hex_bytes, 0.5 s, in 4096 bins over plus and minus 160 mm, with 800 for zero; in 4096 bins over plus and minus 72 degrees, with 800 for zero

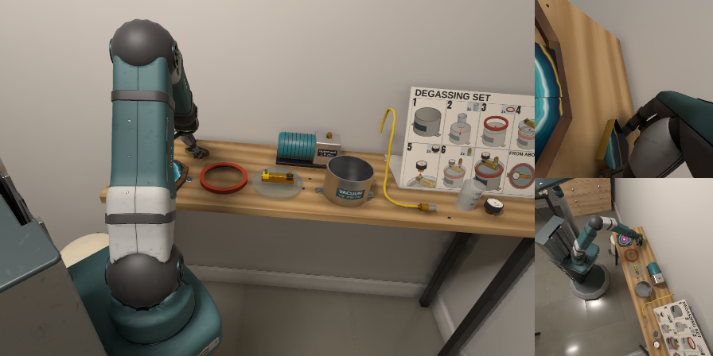R -204 593 941, 32 93 19, -50 0 87, 33, tips 15 13 124, 15 78 126, 7 44 71. Camera 610, 3 59 80, 100 -6 0

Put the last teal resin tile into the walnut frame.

7FC8027F68008008008C77FF7D5800800865800800800828
